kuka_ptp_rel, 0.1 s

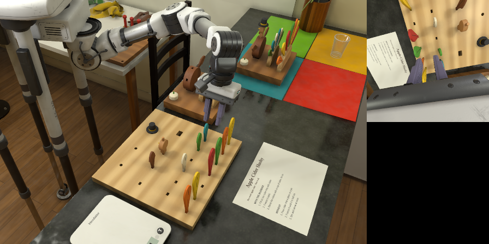R joints -11 112 82 75 62 95 43, 711 -325 184, -8 -17 -98, -92 39 1, 26. Torso joints 688. Base. Camera 691 -1056 844, -6 73 -68, 99 10 2

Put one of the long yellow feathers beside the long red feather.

PTP_REL {A1 4.99, A2 0.54, A3 2.21, A4 -3.74, A5 1.35, A6 1.46, A7 -0.30}
